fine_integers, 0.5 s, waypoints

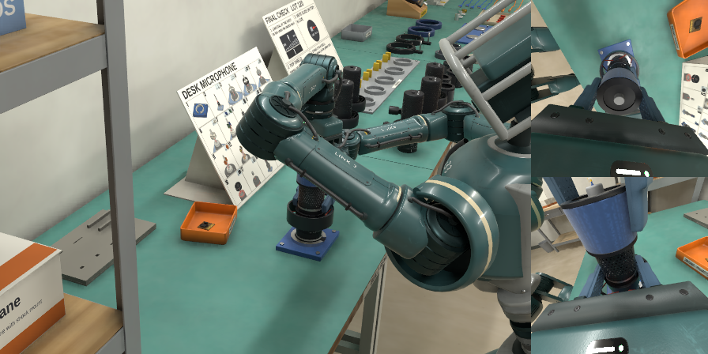R 405 74 96, -28 93 -25, 96 29 0, 53. L 405 77 172, 0 0 -100, 98 -21 0, 63. Base. Camera -403 1163 795, 59 -68 -43, -75 -66 3
40534,7356,9649,-11432,-15421,-8893,5316,40484,7730,17158,-24413,-19722,-13,6310,0,0,0

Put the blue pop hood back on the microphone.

40518,7440,9711,-11453,-15409,-8934,6716,40493,7733,17259,-24405,-19689,3,8510,27,2,-4
